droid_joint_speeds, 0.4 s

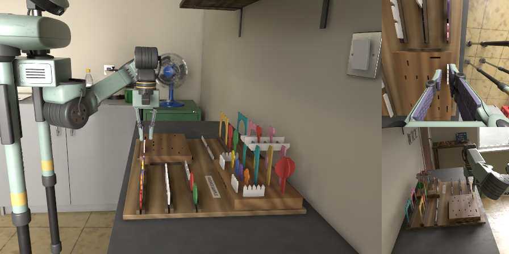R joints -58 106 59 136 57 99 6, 492 -77 103, 0 0 -100, -100 2 0, 16. Torso joints 602. Base. Camera 501 -1075 386, 13 96 -25, 99 -13 3

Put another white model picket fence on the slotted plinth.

[0.76, 0.25, 0.38, -0.45, 0.13, -0.19, -0.24, 0.87, -0.003, 0.000, 0.000, 0.000]
